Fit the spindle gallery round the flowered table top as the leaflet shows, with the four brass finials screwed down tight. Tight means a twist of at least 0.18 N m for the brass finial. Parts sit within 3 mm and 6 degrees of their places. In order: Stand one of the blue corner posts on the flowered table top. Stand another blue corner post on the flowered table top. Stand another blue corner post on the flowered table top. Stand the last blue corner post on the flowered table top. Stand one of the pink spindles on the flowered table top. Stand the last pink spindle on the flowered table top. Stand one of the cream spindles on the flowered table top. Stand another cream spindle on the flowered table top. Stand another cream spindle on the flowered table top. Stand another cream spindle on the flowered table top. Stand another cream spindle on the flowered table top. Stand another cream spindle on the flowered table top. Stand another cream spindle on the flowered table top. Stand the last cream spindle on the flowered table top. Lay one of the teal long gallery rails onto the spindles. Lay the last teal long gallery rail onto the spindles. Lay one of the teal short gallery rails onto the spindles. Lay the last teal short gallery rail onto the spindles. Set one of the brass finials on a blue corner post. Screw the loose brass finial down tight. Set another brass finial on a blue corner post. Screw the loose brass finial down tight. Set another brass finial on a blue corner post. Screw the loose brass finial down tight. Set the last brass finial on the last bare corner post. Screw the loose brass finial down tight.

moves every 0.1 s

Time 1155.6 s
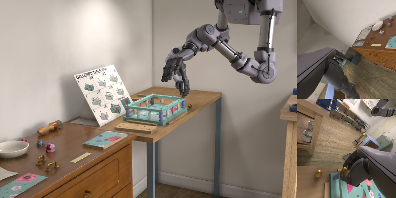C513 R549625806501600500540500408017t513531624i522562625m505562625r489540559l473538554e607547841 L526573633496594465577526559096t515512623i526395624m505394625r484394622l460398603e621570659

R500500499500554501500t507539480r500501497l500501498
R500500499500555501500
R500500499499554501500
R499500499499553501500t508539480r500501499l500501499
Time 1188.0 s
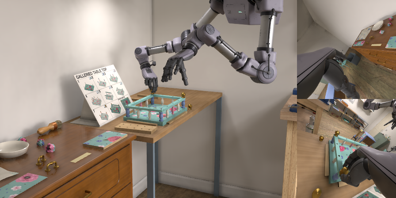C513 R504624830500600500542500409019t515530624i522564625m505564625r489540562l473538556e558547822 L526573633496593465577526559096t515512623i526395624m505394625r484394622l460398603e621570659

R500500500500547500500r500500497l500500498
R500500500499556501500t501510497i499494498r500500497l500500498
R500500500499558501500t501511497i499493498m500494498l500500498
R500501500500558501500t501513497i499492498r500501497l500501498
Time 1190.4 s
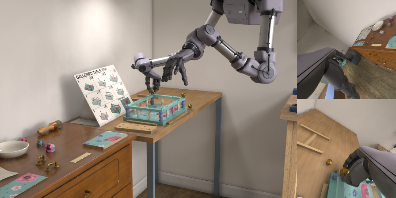C513 R504624830499600500578501562019t515530624i522564625m505563625r488543555l472541551e563560799 L526573633496593465577526559096t515512623i526395624m505394625r484394622l460398603e622570659

R500499501500517499500
hold
hold
Rt503512497m500495498
R499500501501499500500t501505499i500498499m500498499
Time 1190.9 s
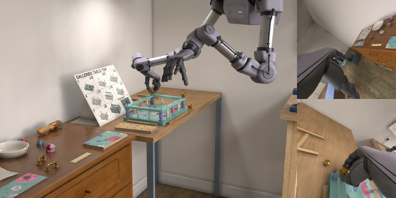C513 R504624830500600500584500554019t515530624i522564625m505563625r488543555l472541551e560558799 L526573633496593465577526559096t515512623i526395624m505394625r484394622l460398603e621570659

Rt499500500i500501500m500501500
R499499501500498500500t500499500
R499499501500497500500i500501500m500501500
R500500501500494500500t501499500i500501500m500501500
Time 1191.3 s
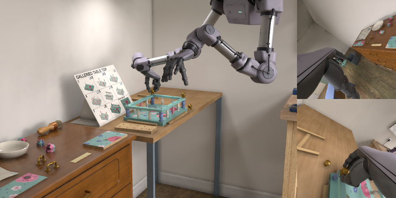C513 R503624830500600500583500556022t515528624i522565625m505565625r488543555l472541551e560559799 L526573633496593465577526559096t515512623i526395624m505394625r484394622l460398603e621570659

R500500500500485500500t501498500i500502500m500502500
R500500500500475500500i500501500
R500501499500462500500
R500501499500451500500i500501500m500502500r500499503l500499502
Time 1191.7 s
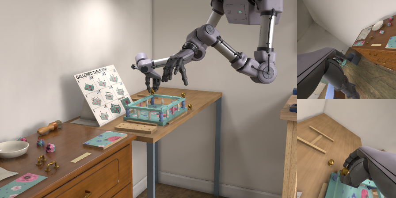C513 R503624830500600500560500580026t515526624i522566625m505567625r488543555l472541551e568562798 L526573633496593465577526559096t515512623i526395624m505394625r484394622l460398603e621570659

R501501499500445500500r500497506l501498505
R501501499500443500500m500501500r500497506l501497505
R500500500500444501500t500499500i500501500r500498506l500498505
R500500500500444501500r500500505l500499504
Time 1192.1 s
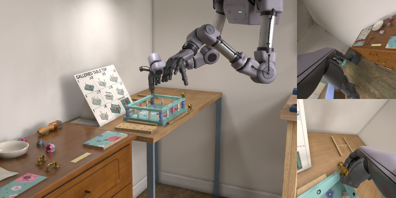C513 R503624829501600500486500599027t515526624i522568625m505568625r489540562l473537556e588567804 L526573633496593465577526559096t515512623i526395624m505394625r484394622l460398603e621570659

R501500500500445501500l500500503
R501500500500445501500r500500502
R501500500499444501500
R501500500499444501500
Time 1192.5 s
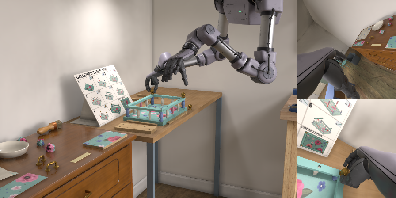C513 R504625829501600501420500560028t515525624i522568625m505568625r489540566l473537559e604563819 L526573633496594465577526559096t515512623i526395624m505394625r484394622l460398603e621570659

R500499500499445501500
R500499500499445500500
R500499501499449500500
R500499501498453500500
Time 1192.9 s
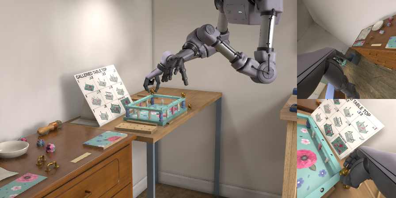C513 R504625829500600502401500490028t515525624i522568625m505568625r489540566l473537559e605552836 L526573633496593465577526559096t515512623i526395624m505394625r484394622l460398603e621570659

R501500501498454500500
R500499501499456500500
R499499501499456499500
R499499500499452499500
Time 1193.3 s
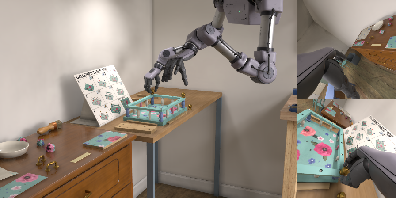C513 R504625830500600502426501433028t515525624i522568625m505568625r489540566l473537559e595544844 L526573633496593465577526559096t515512623i526395624m505394625r484394622l460398603e621570659

R499498500498447499500
R499498500498445499500
R499498499499443499500
R499498499499444499500
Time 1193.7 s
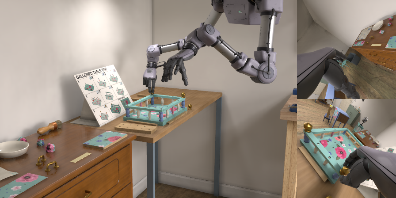C513 R504625830499600501483500401028t515525624i522568625m505568625r489540566l473537559e575547835 L526573633496593464577526559096t515512623i526395624m505394625r484394622l460398603e622570659

R500499499500446498500
R500498499500456498500
R500498498500468498500
R501499500501484498500
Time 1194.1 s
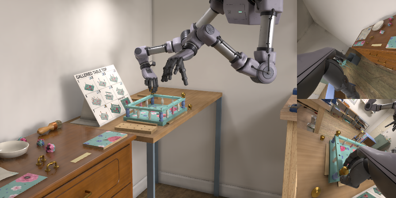C513 R504624830499600499552500415028t515525624i522568625m505568625r489540566l473537559e557547821 L526573633496593464577526559096t515512623i526395624m505394625r484394622l460398603e621570659

R501499499501494498500
hold
R500500500
R500500500500500500500
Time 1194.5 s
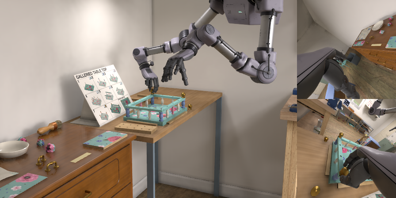C513 R504624830500600500557500418028t515525624i522568625m505568625r489540566l473537559e555547819 L526573633496593465577526559096t515512623i526395624m505394625r484394622l460398603e621570659

hold
R500500500
hold
hold
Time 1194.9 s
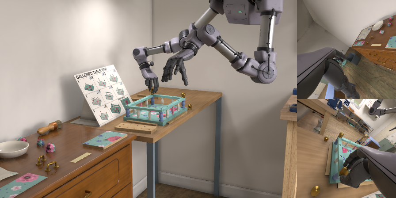C513 R504624830500600500557500418028t515525624i522568625m505568625r489540566l473537559e555547819 L526573633496593465577526559096t515512623i526395624m505394625r484394622l460398603e621570659

Rt500501500m500498500
R500500500500501500500t500504500i500497500m500495500
Rm500495500
R500500501500501500500t500504500i500497500m500495500
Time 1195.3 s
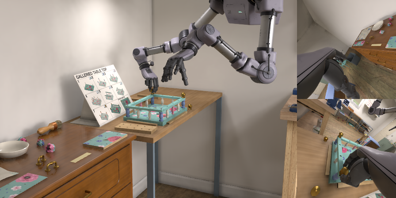C513 R504624830500600500556500417022t515528624i522566625m505564626r489540566l473537559e555547819 L526573633496593465577526559096t515512623i526395624m505394625r484394622l460398603e621570659

R500500500500501500500i500497501m500499500
Rt500498500i500496500
R500500500500501500500t500502500i500499500m500497499
R500500500500502500500t500508498i500498499m500494498r500500498l500500498
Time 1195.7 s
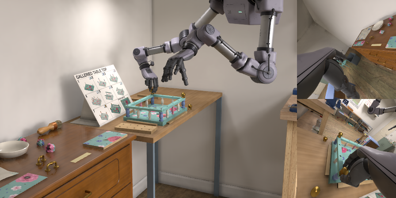C513 R504624830500600500555500417021t515528624i522565626m505563626r489540566l473537559e555547820 L526573633496593465577526559096t515512623i526395624m505394625r484394622l460398603e621570659

R500500501500507500500t501510498i500497499r500500497
R500500500500515500500t501510498i500495499m500494498r500500497l500500497
R500501500500532500500r500500497
R500501501500547501500t501511497i500494498m500493497r500500497l500500498
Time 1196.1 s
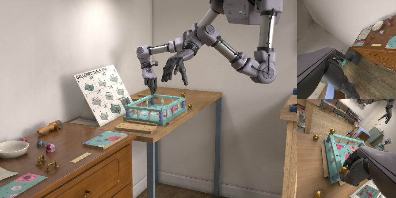C513 R504624830500600500534500406019t516530624i522565625m505563625r489540562l473537556e561548825 L526573633496593465577526559096t515512623i526395624m505394625r484394622l460398603e621570659

R501500500500555501500t501512497m500492497r500500497l500500498
R501500500500558501500t501513496i499493498r500500497l500500498
R500501500499559501500r500501497l500501498
R500501500499557501500t501513496l500501498
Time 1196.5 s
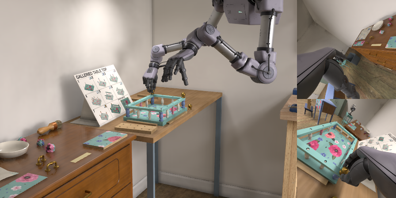C513 R504624830501600501448501415018t516530624i522564625m505562625r488541558l473538553e585545841 L526573633496594465577526559096t515512623i526395624m505394625r484394622l460398603e621570659

R500501500499552501500r500501498l500501498
R500501500500547501500
R500500499500546502500
R499500499500545502500r500501499l500501499
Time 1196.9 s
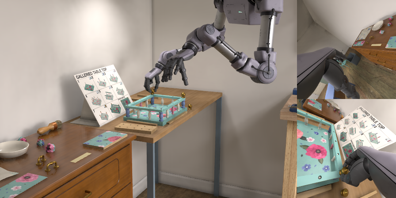C513 R504624829501600500406501466019t515530624i522564625m505562625r488541557l473539552e600546842 L526573633496593465577526559096t515512623i526395624m505394625r484394622l460398603e621570659

R499500499500544501500
R499500499501548501500
R498501499501554501500
R498501500502558501500
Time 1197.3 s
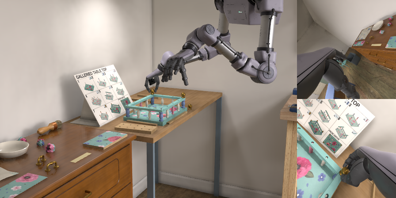C513 R504624829500600499403501524019t515530624i522564625m505562625r488542556l472540551e607556830 L526573633496593465577526559096t515512623i526395624m505394625r484394622l460398603e621570659

R498500500502558500500
R498500500501559500500
R498500500501558500500
R498500500501558499500
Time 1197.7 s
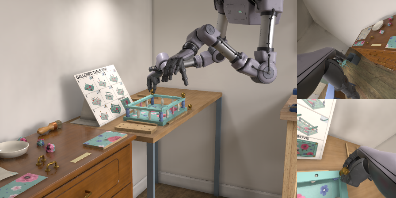C513 R504624829499600499451501587019t514529624i522563625m505562625r488542556l472540551e598566811 L526573633496593464577526559096t515512623i526395624m505394625r484394622l460398603e622570659

R498500500501558499500
R498500501501559499500
R499500501501558499500t504515496i500496499r500501500l500501500
R499500500501558499500
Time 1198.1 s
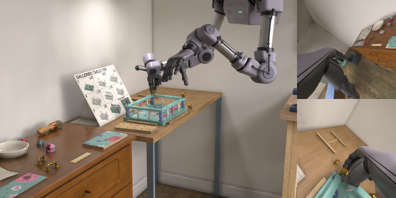C513 R504625830499600499539501592019t514529624i522563625m505562625r488543556l472540551e578566800 L526573633496593464577526559096t515512623i526395624m505394625r484394622l460398603e622570659

R499500500501557499500
R499499501500547498500
R499499501500531498500
R499499501500517499500
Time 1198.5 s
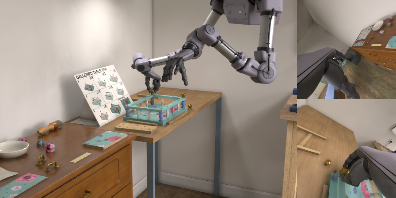C513 R504625830500600500583500556019t515530624i522564625m505562625r488543556l472540551e561559799 L526573633496593465577526559096t515512623i526395624m505394625r484394622l460398603e622570659

hold
hold
Rt503512497m500493498
R499500501500499500500t501505499i500498499m500497499
R499500501500498500500t500499500i500501500m500500499
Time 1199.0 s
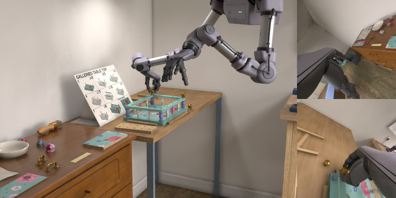C513 R504625830500600500584500554019t515529624i522564625m505563626r488543556l472540551e560558799 L526573633496593465577526559096t515512623i526395624m505394625r484394622l460398603e621570659

Rm500501500
R499500501500497500500i500501500m500501500
R499499500500494500500t500499500i500501500m500501500
R500500500500485500500t500498500i500503500m500502500
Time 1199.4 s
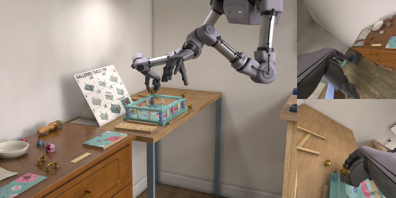C513 R504625830500600500582500557022t515528624i522565625m505564626r488543556l472540551e561559799 L526573633496593465577526559096t515512623i526395624m505394625r484394622l460398603e621570659

R500500500500474500500t500497500m500503500
R500501500500461500500t500498500
R500500499501451500500m500502500r500499502l500499502
R501501499501445500500r500499505l500499504
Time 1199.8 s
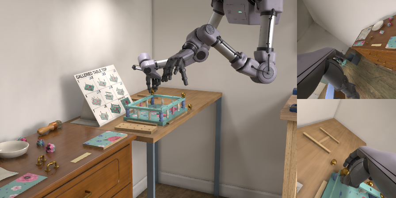C513 R503624830500600500544500590028t514525624i522568625m505568626r488543556l472540552e573564799 L526573633496593465577526559096t515512623i526395624m505394625r484394622l460398603e621570659

R501501499500445500500r500499505l500499504
R500500500500445500500r500499505l500499504
R500499500500444501500r500499505l500499504
R501500500500444501500r500499504l500499503
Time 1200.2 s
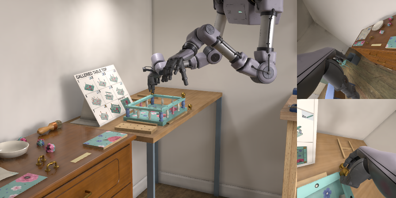C513 R503624829501600500468500595028t514525624i522568625m505568626r489541563l473539557e593567806 L526573633496593465577526559096t515512623i526395624m505394625r484394622l460398603e621570659

R501500500499444501500r500499503l500499502
R500500500499444501500
R500500500499444501500
R501500500499445501500l500500501
